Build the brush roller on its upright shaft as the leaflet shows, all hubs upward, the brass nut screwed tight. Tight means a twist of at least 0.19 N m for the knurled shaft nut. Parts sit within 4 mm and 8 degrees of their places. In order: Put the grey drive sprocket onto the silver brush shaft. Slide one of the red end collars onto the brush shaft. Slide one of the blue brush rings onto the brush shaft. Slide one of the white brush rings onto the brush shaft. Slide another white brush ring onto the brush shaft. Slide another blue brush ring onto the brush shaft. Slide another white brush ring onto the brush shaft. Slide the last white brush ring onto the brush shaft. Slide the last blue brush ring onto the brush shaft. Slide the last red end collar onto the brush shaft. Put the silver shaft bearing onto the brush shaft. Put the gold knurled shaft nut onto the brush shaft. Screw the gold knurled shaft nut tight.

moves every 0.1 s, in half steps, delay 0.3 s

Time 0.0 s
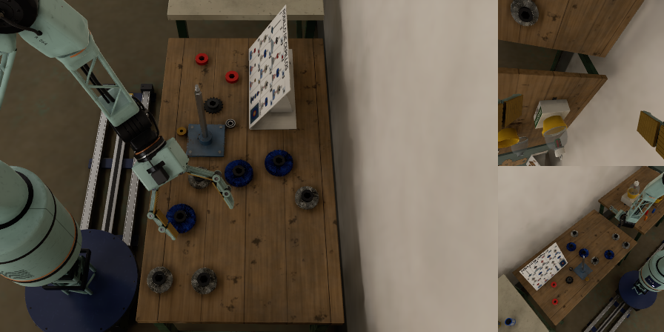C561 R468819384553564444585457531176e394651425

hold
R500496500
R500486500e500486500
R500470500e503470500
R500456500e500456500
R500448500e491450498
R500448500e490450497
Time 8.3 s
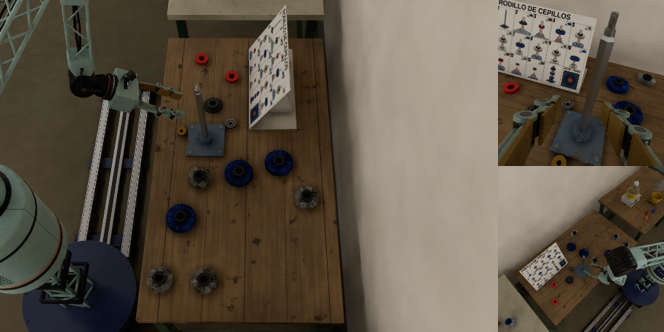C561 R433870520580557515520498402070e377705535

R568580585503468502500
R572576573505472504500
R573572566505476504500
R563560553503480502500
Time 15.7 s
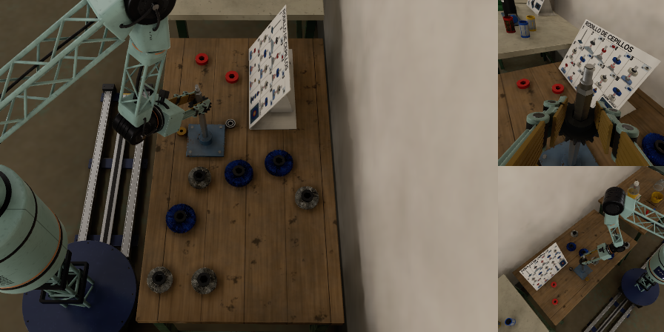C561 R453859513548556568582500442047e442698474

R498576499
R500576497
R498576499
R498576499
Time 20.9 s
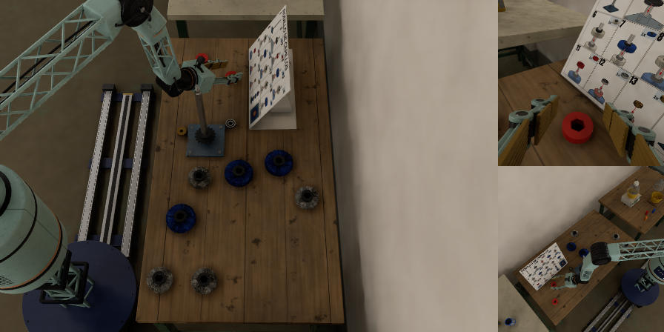C561 R477914591561553559570500428078e413751524

hold
hold
R500500500499502502467
hold
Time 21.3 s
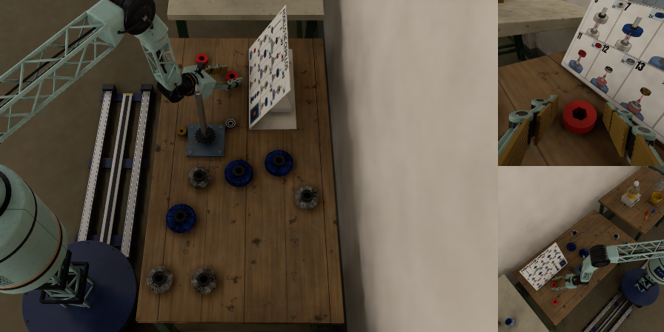C561 R477920591561553559570500428078e413759524

R500500500500500500500
hold
hold
hold
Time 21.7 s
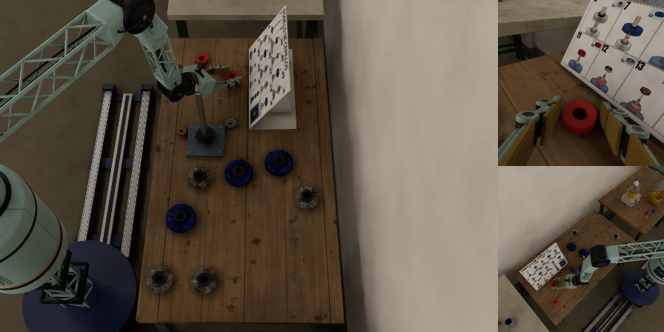C561 R477920591561554559569500428059e413759525

hold
hold
R498484499
R498464496
R493438487
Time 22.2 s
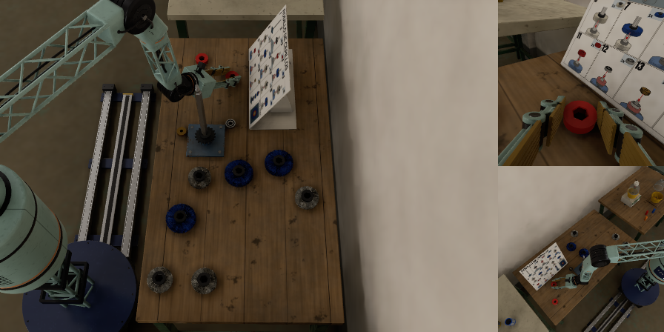C561 R477920591561553559569500428054e413759525

R490418477
R486406466
R482402461
R478400460
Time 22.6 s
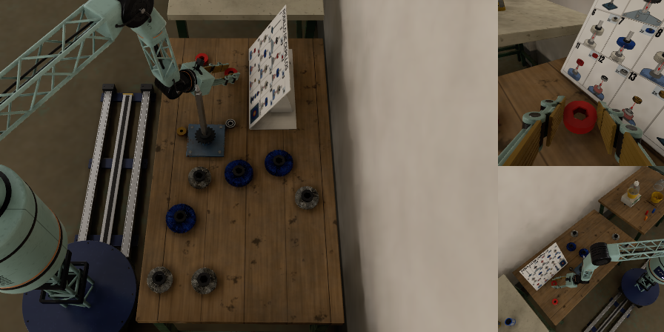C561 R476911589561553559570500428054e413752524

R478398460
R478398460498500499500
R479400459
R479398456
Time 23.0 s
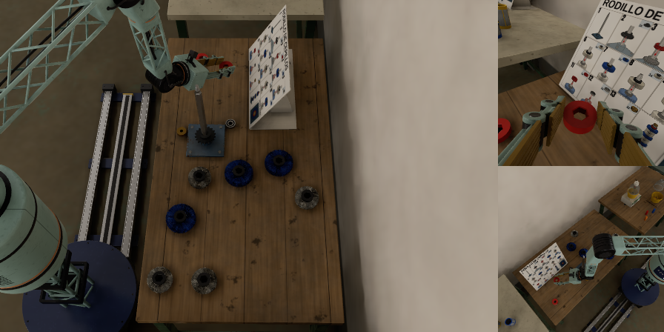C561 R472890581560553559570501428054e413731521

R480400454500500500500
R481402450
R483406444500498500500
R482410435
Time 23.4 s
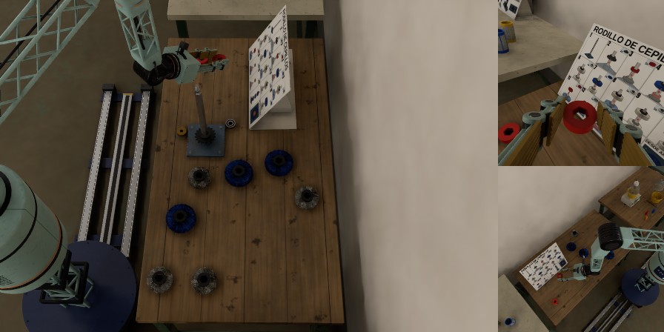C561 R467869572561554559570500428054e410708516

R482414431
R483422427
R483426421500498500500
R483432414
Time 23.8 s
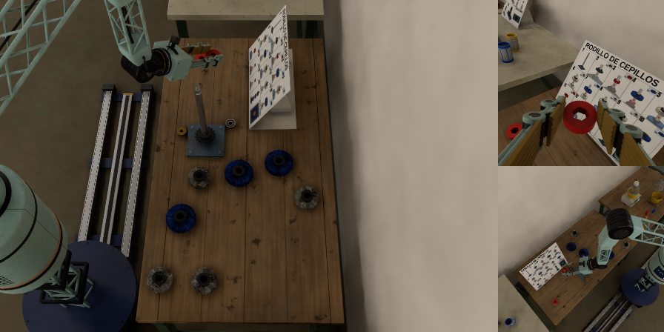C561 R463849559560554559570500429054e409688506

R482438408
R483448404
R483458401501498498500
R484474402
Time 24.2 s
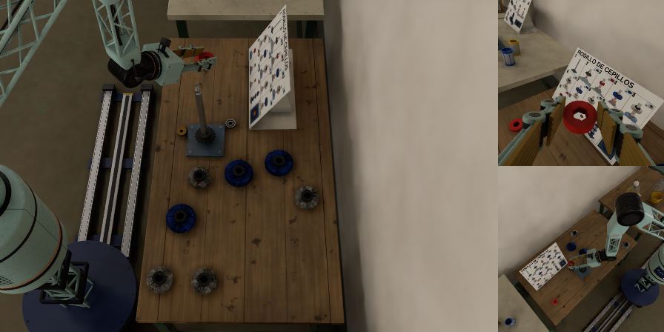C561 R459834542559554560571500430054e409672493

R484490409
R485504431
R490510454
R494510478
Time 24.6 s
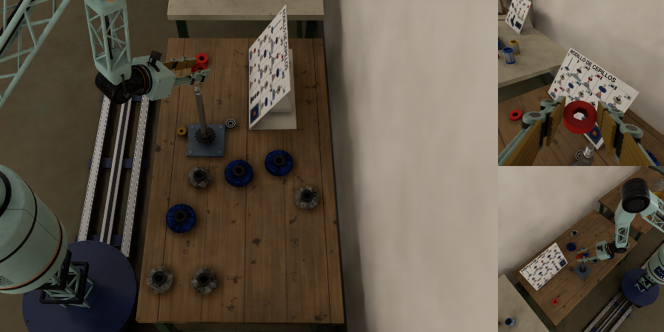C561 R455826521559554560572500430054e413663480

hold
hold
hold
R500516500
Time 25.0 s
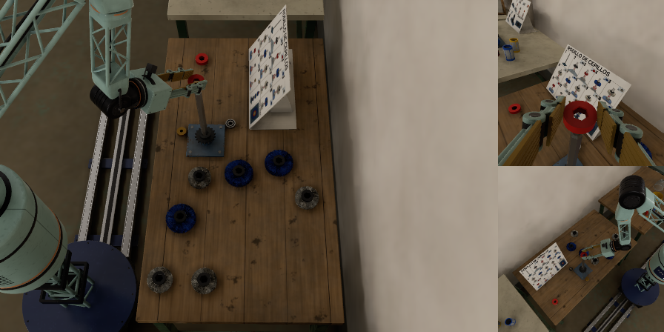C561 R453827513559553561572500430054e420666475

R500532500
R502544501
R502546501
R498540499
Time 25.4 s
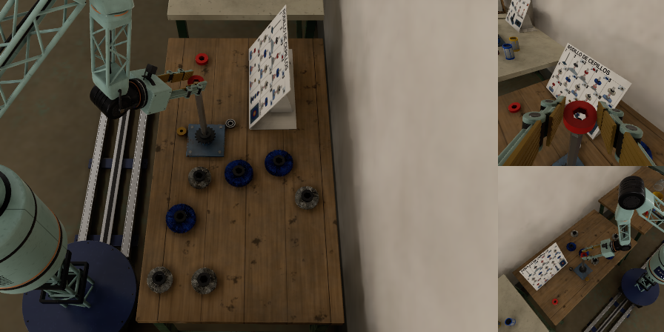C561 R453829513559554560572500430054e421667475

R498532499
R498526499
R500526500
R502534501
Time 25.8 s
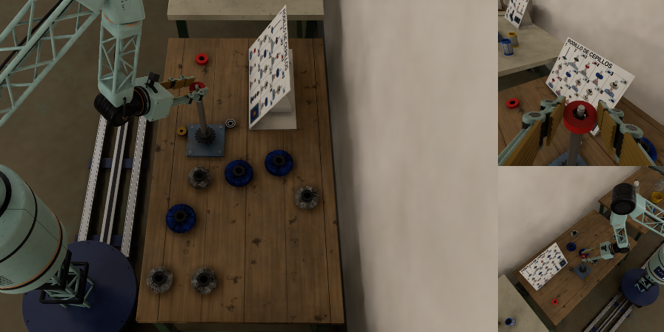C561 R453838513559553561572500430054e426678479

R500542500
R500558500
R500572500
R500580500
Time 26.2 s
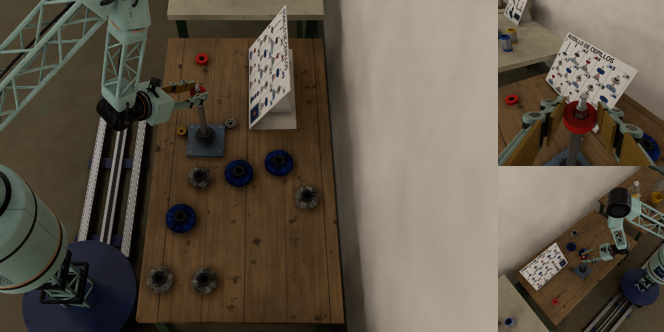C561 R453845513559553561572500430054e430685482

R500580500
R500580500
R500580500499500502500
R500580500
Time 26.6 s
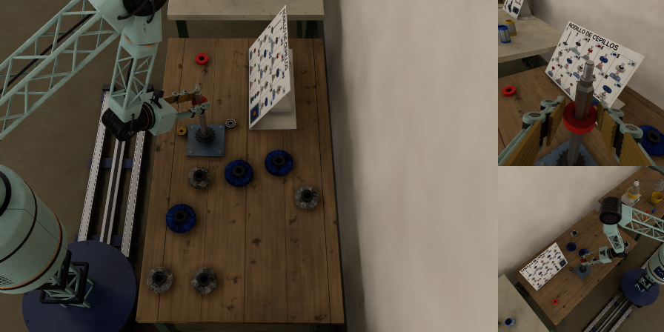C561 R453860513559553561572500430054e436702486

R500578500
R501580498
R498580499
R498580499
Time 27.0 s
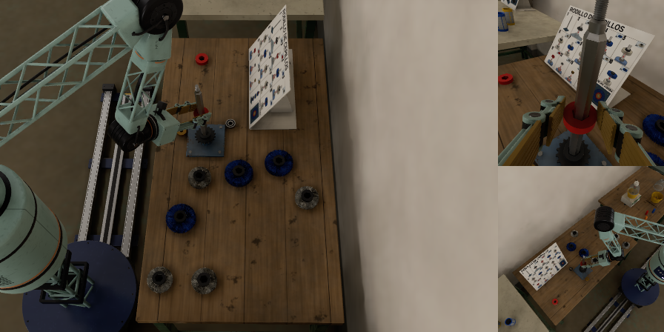C561 R453877513559553561572500430054e440721490

R498578499
R498572499
R498560499
R498538499
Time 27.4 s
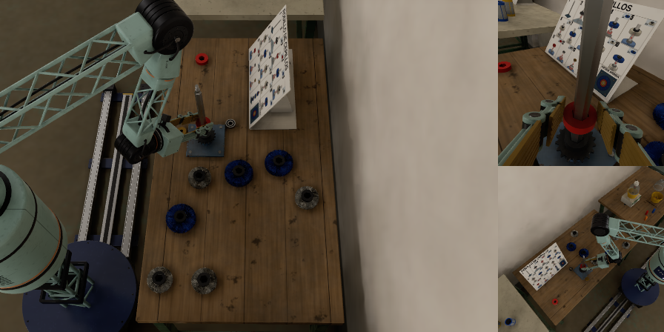C561 R453893513558553562572501431054e445740490

R500522500499500502518
hold
R498502499
hold
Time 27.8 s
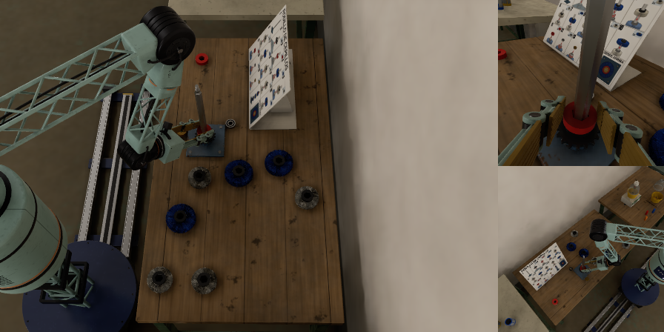C561 R453904513559553561572500430054e444753492

hold
hold
hold
hold
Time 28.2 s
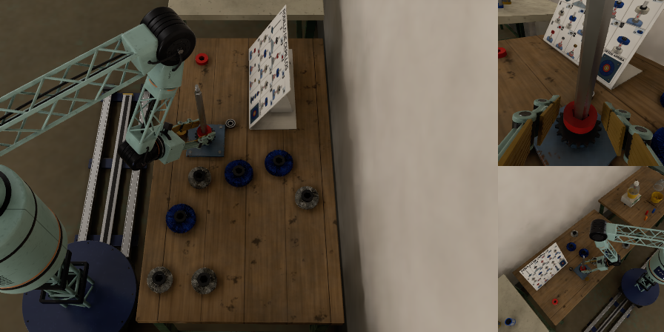C561 R453905513559553561572500430072e445754492

R490496487
R480490470
R475484443500504500500
R483478424500510500496
R506476416500518500500
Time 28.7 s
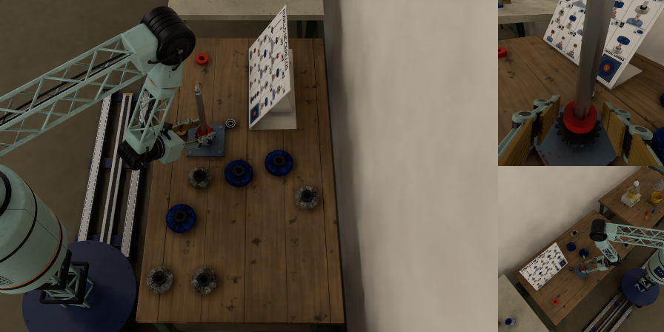C561 R452905512559554561572500430072e445753492

R537474420499522502500
R567476433497528500500
R587478443497532500500
R600486456496534502500
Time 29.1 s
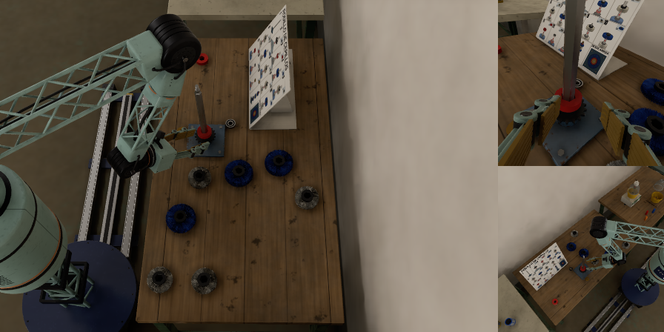C561 R449900498562555556567500426068e449754485

R603494461498534503500
R599504463498532503500
R589514463496528502500
R568518467496522502500
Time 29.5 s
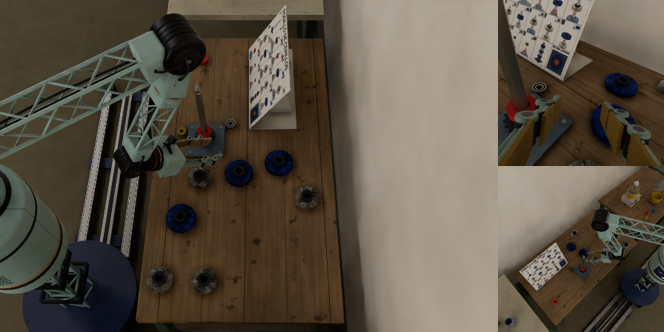C561 R465896485571556543551501414068e453745477

R542516474
R518508486497508500500
R506502495
hold
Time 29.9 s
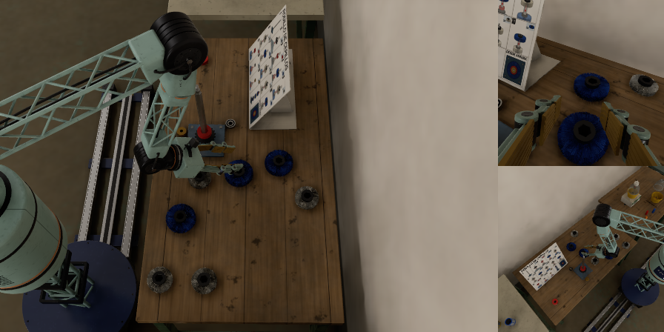C561 R484899478576558529535501406068e455740473

hold
R502518501
R499538502
R500558500
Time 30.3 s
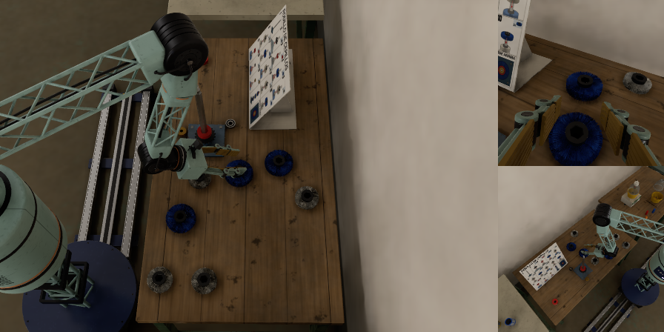C561 R486900476577558526532500405068e456740472

R500564500
R500552500
R500534500
R498514499
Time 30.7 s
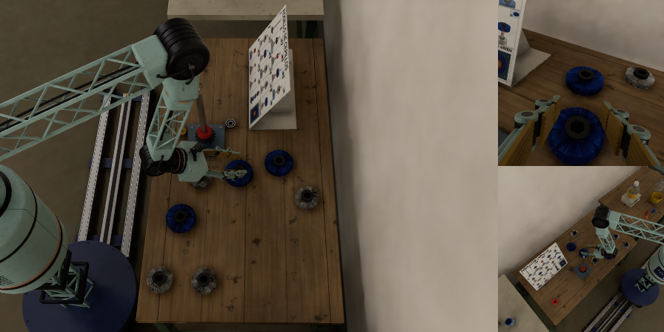C561 R486907476577558526532500405068e456747473

hold
hold
R500498500499500502467
hold
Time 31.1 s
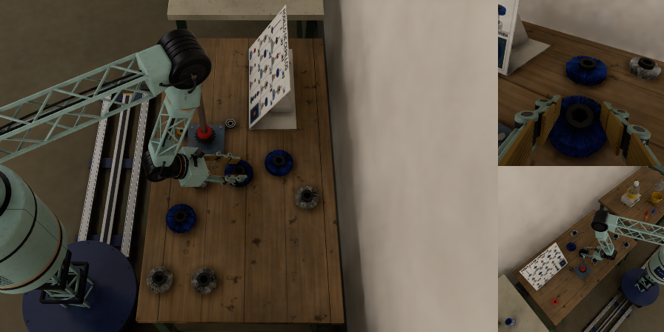C561 R486915476577558526532500405068e456755473

R500500500500500500500
hold
hold
hold
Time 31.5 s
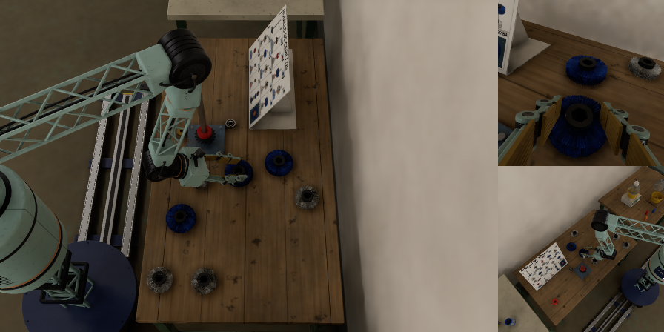C561 R486915476577558526532500405062e456755473

hold
hold
R499486502500498500500
R498466503
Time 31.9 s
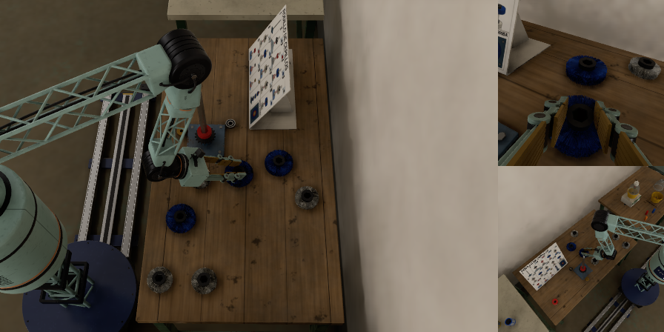C561 R486915476577558526532500405044e456755473

R495438506500496500500
R493416510500492500500
R492402514500490500500
R491394515500488500500
R491392515500488500500
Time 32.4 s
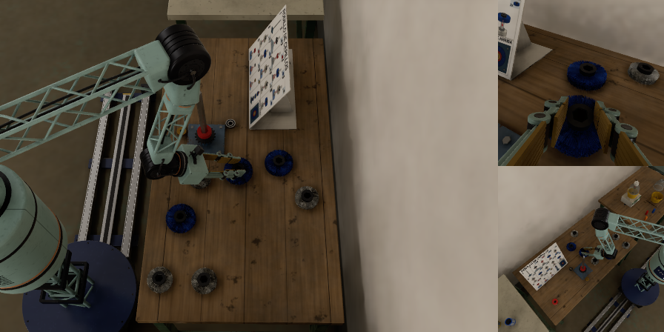C561 R485908476577558527533500406044e456748473

R489392514501486498500
R489392517503486500500
R488390519503486500500
R487392517501484498500
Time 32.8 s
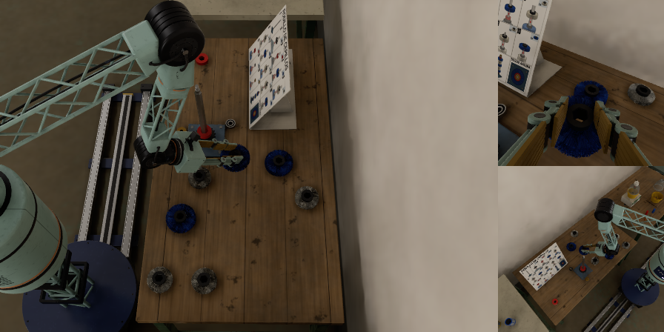C561 R483887479574559532540499409044e454725470

R485392519501484498500
R485394523503484500500
R479394527503484500500
R474396530503482500500
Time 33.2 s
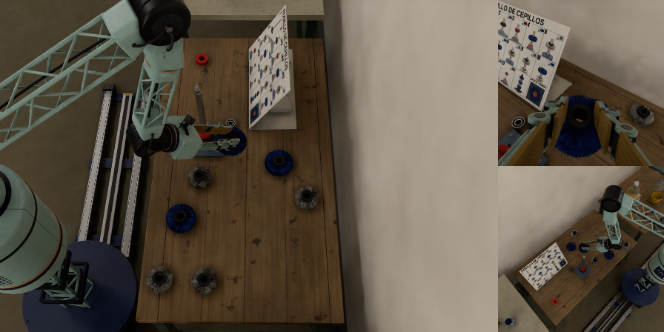C561 R480864483571559539549499413044e448701464

R472398534501482498500
R464402540500482500500
R458412548502482501500
R448426558502482501500
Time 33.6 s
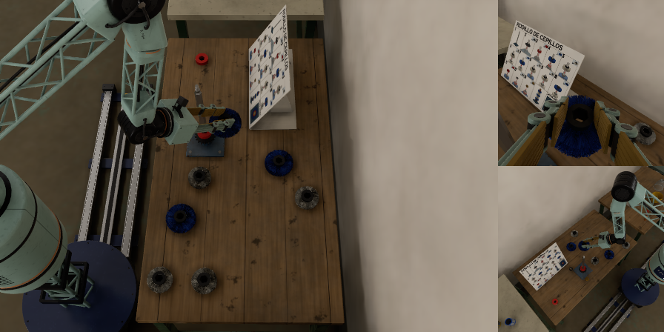C561 R476842488566558547558499419044e438677458

R441442563503484500500
R438470568501488498500
R440494565501492498500
R454512553
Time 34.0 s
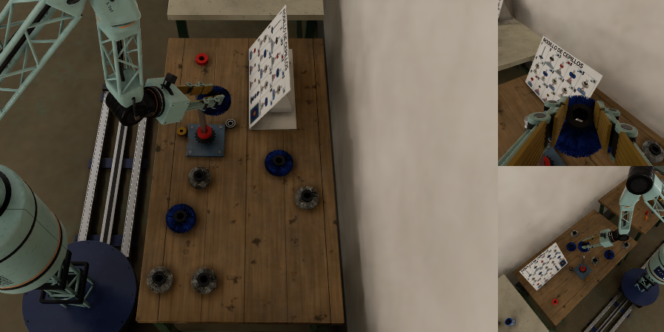C561 R467824498560559554567499426044e423656456

R469516534502496501500
R486510515
R496502502502498501500
R500500500
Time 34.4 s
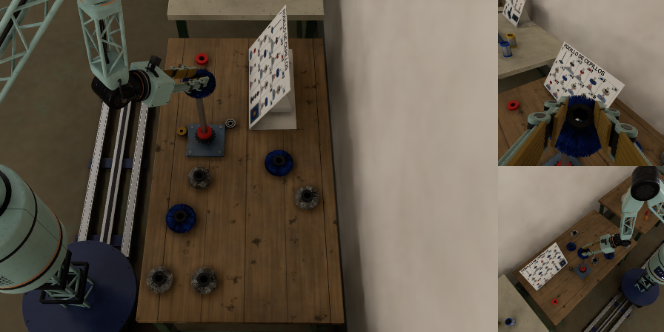C561 R455821511558558557571499430044e413654467

R500500500
hold
hold
R500514500
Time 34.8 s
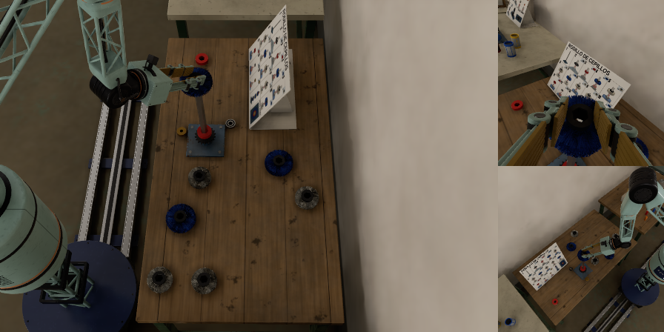C561 R453822513556558559572500431044e413655469

R500530500
R500542500501502498500
R500546500
R498540499
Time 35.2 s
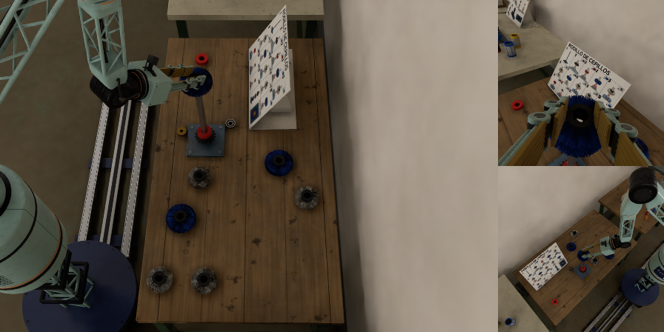C561 R453823513556558559572500431044e414656470

R500532500
R500524500
R500524500
R500530500
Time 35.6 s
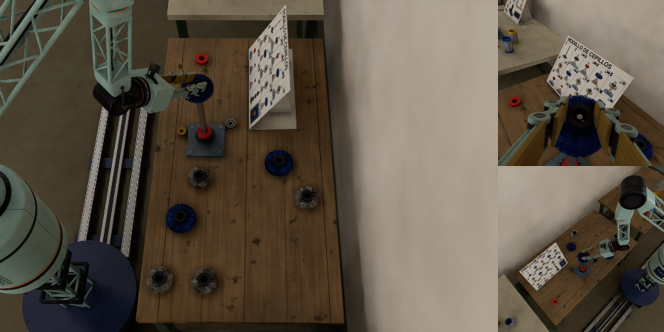C561 R453832513557558558572500430044e420667475

R498538499
R500554500
R500568500
R500574500
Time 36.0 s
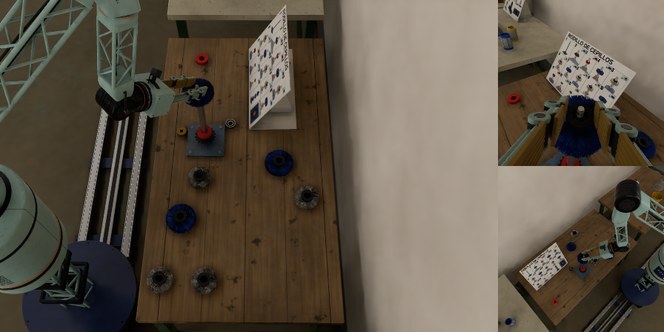C561 R453838513557558558572500430044e424673478

R500576500
R500576500
R498576499
R500578500
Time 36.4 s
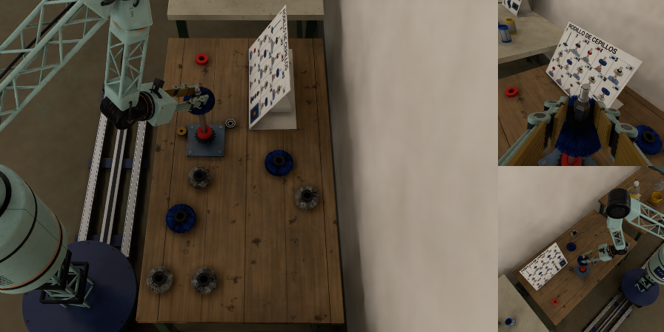C561 R453851513557558558572500430044e431689483

R500578500
R501576498
R500580500
R498578499498500503500
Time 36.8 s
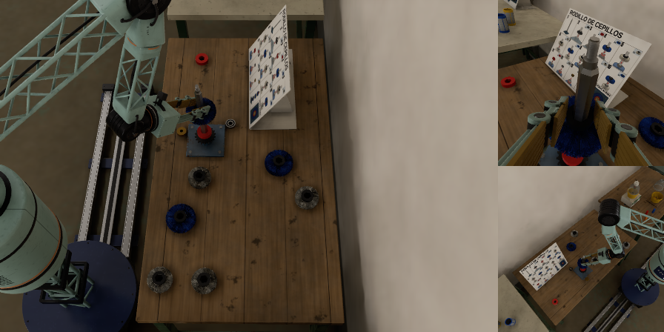C561 R453868513557557559572500430044e437708488

R498574499
R500564500
R500548500
R498530499
